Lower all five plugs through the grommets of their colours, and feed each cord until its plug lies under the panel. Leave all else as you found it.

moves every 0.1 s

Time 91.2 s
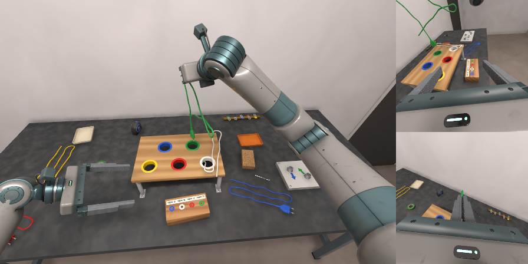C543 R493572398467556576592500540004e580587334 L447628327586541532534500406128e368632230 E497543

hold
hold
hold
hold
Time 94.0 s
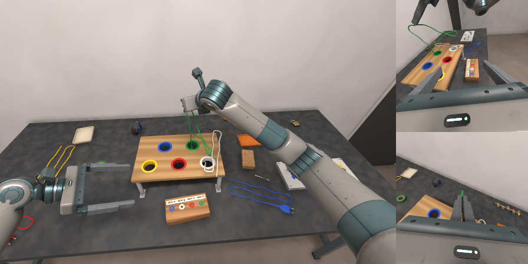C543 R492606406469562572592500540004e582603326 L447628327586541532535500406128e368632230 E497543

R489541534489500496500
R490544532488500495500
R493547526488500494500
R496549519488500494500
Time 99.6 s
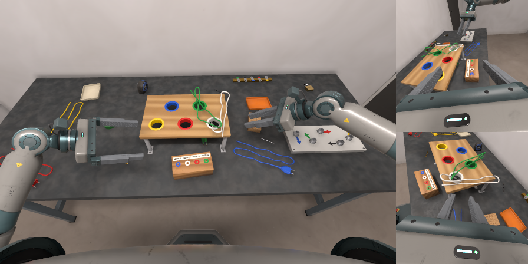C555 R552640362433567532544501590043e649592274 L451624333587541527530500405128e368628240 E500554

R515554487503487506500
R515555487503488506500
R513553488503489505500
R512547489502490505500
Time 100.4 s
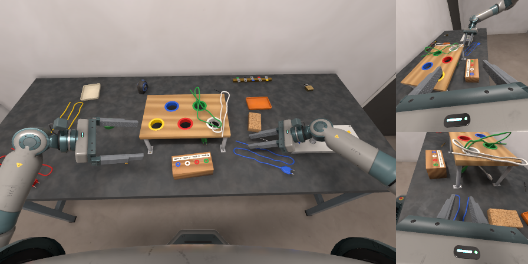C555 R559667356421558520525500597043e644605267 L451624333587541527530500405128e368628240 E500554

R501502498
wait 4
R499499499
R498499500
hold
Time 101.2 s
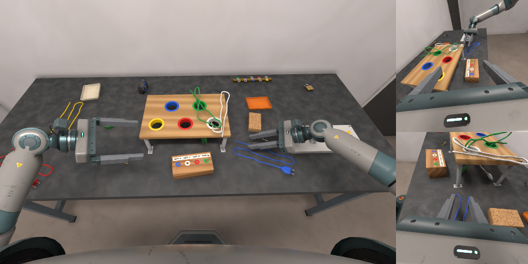C555 R559667356421558520525500597043e644605267 L452624333587541527530500405128e368628240 E500554

hold
hold
R496504499500499500496
R491510500500499500484
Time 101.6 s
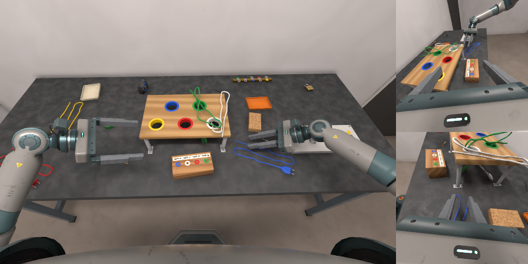C555 R558668356421558520524500597027e644606267 L452624333587541527530500405128e368628240 E500554

R484518500
R481524501500500499497
R483527500
R488526500
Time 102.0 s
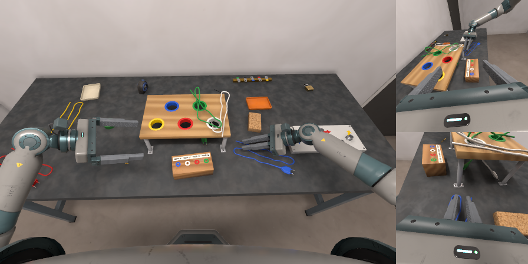C555 R552676356421559519524500597024e639611269 L452624333587541527530500405128e368628240 E500554

R494521499
R498515499
R500509499
hold
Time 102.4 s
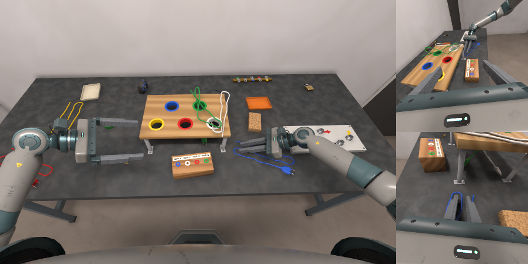C555 R552681356422559519524500597024e636614269 L452624333587541527530500405128e368628240 E500554

hold
R500499499501500500476
hold
hold
hold
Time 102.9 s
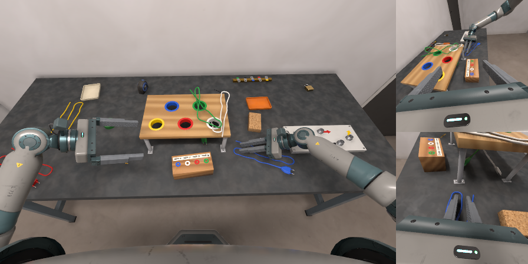C555 R552681356422559520524499597024e636614269 L452624333587541527530500405128e368628240 E500554

hold
hold
hold
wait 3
R500497499
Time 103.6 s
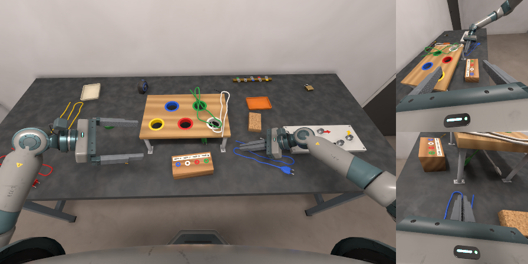C555 R552681356422559520524499597004e636614269 L452624333587541527530500405128e368628240 E500554

R501494499
R503490498
R504485497
R506479495
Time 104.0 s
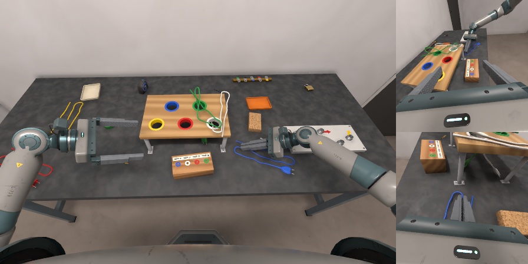C555 R553678356422559520524499597004e638613269 L452624333587541527530500405128e368628240 E500554

R508473494
R511467493
R514463491
R517457489
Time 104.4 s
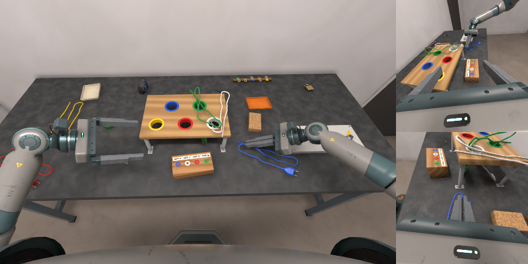C555 R556668354422559520524499597004e643607266 L452624333587541527530500405128e368628240 E500554

R520453487
R523448485499500501500e526462487
R525445483
R526443482
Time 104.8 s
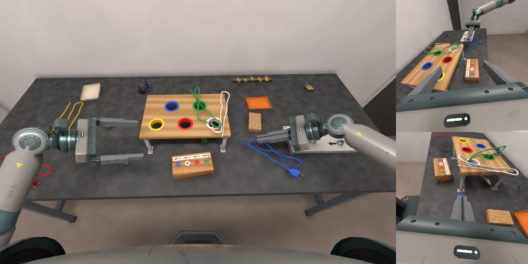C555 R564651349422559520525500597004e652594261 L451624333587541527530500405128e368628240 E500554

R526442483
R525441484500499501500
R523441485
R519440487500499502500
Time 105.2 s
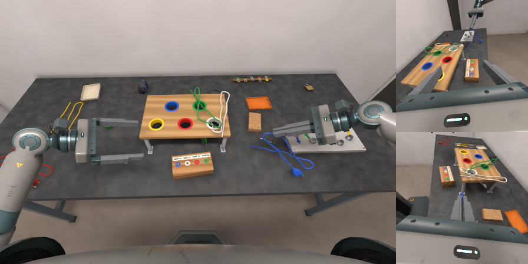C555 R573631344421559520525500597004e660579255 L451624333587541527530500405128e368628240 E500554

R514440489
R507441493500500502500
R500443497500500502500
R492445502501500502500
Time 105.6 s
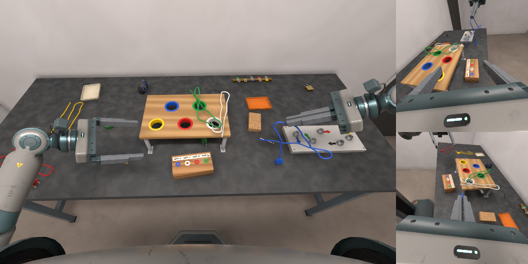C554 R575612342420557520525501597004e663568251 L451624333587541527530500405128e368628240 E500554

R484446506501500503500
R476448510
R469451514501500503500
R464453517
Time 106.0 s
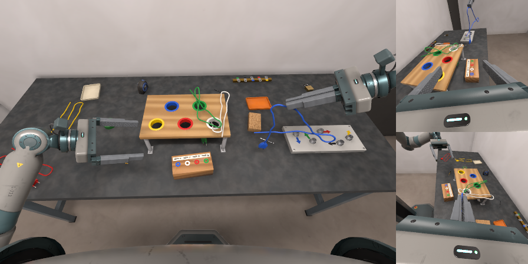C554 R567595346419555520525500597004e662568256 L451624333587541527530500405128e368628240 E500554

R459456519501501502500
R454458521501501503500
R450461523e476511556
R449462524501501503500e473509557
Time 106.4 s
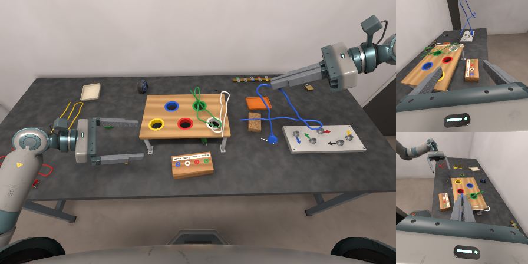C555 R552581354418553521525501597004e656574272 L451624333587541527530500405128e368628240 E500554

R448462524e470504559
R448464524501501502500e467502558
R447466524501501502500
R447469525501501502500
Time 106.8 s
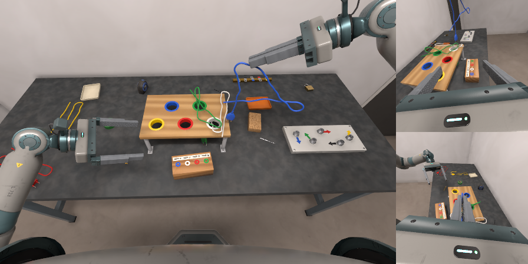C555 R535570362417551522526501597004e646574292 L452624333587541527530500405128e368628240 E500554

R446472525501501502500
R445476525
R444479526501501501500
R444483526501501501500
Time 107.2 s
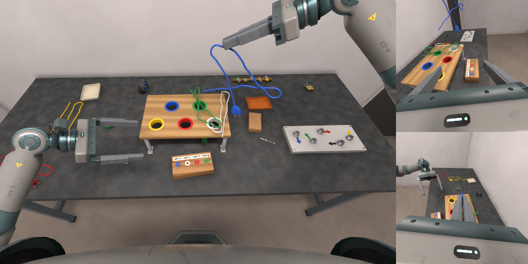C555 R517562372416550522526501597004e632572310 L452624333587541527530500405128e368628239 E500554

R443487527
R443491527
R442496527
R443500527500502500500
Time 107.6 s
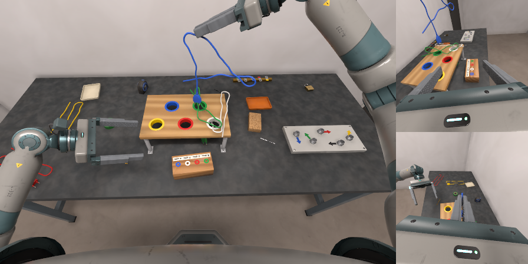C555 R497559381416549522526501597004e616570323 L452624333587541527530500405128e368628239 E500554

R444505527500502499500
R447507526500502498500
R451510524
R456511521500501498500
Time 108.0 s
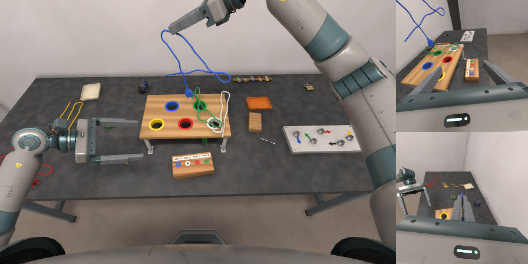C555 R479562390417551523527501596004e599568332 L452624333587541527530500405128e368628239 E500554

R462511518500501498500
R468511515500501497500
R473511513
R479510510500500498500
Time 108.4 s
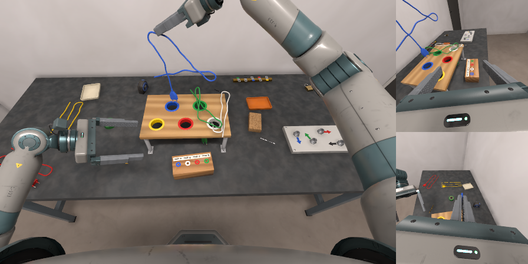C555 R468566396419554523528500596004e587567337 L452624333587541527530500405128e368628239 E500554

R484510508500500498500
R489507505
R493505503500500498500
R497502501
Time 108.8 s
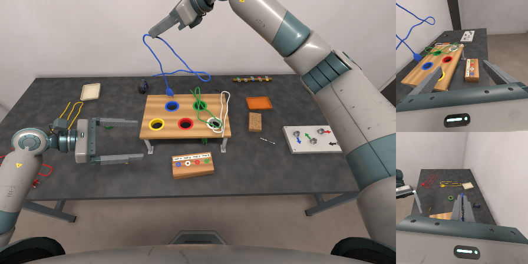C555 R464569398420556523528500596004e582566338 L452624332587541527530500405128e368628239 E500554

hold
hold
hold
hold
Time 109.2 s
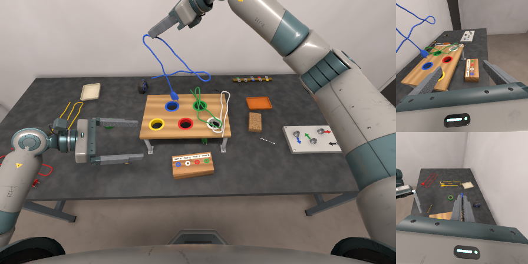C555 R464569399420556523528500596004e581566338 L452624332587541527530500405128e368628239 E500554

hold
R502499498
hold
hold
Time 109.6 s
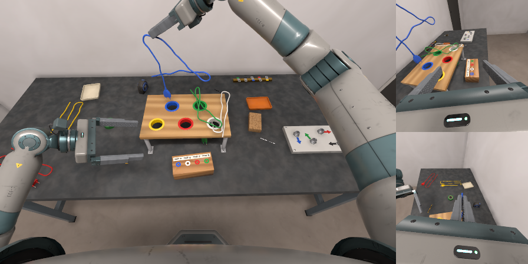C555 R464569398420556523528500596004e581566338 L452624333587541527530500405128e368628239 E500554

R502499498
hold
hold
hold
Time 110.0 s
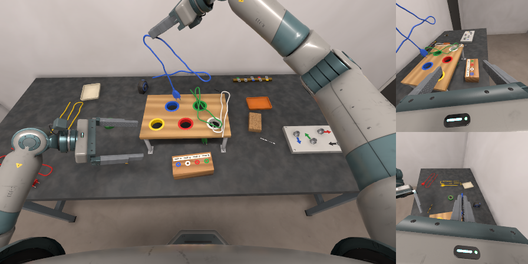C555 R464569398420556523528500596004e582566338 L452624333587541527530500405128e368628239 E500554

hold
hold
hold
hold
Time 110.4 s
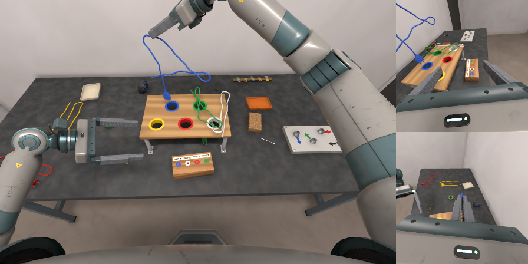C555 R464569398420556523528500596004e582566338 L452624333587541527530500405128e368628239 E500554

hold
hold
hold
hold
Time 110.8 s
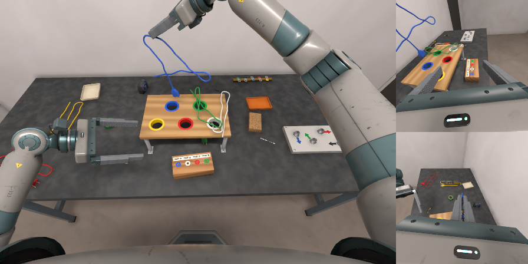C555 R464569398420556523528500596004e582566338 L452624332587541527530500405128e368628239 E500554

hold
hold
hold
hold
